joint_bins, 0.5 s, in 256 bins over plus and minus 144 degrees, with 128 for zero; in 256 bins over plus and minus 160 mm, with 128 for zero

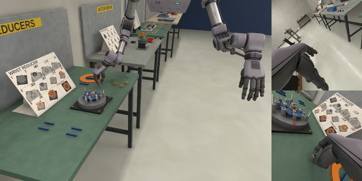R joints -35 18 86 -32 -33 83, 211 -449 44, 0 0 -100, 70 -72 0, 2, tips 14 34 124, 21 58 125, 5 44 71, -11 40 63, -27 37 56. L joints 22 23 86 23 -72 -2, 592 425 300, 0 0 -100, -100 0 0, 96, tips 15 12 123, 26 -105 124, 5 -106 125, -16 -106 122, -40 -102 103. Torso joints 732. Base. Camera 1467 150 692, -86 -21 -46, -25 97 3

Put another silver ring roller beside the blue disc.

136 129 137 138 111 119 0 128 128 128 128 127 128 128 128 124 128 129 125 128 129 125 128 128 128 128 128 128 255 128 128 128 128 128 128 128 128 128 128 128 128 128 128 128 128 128 128 128
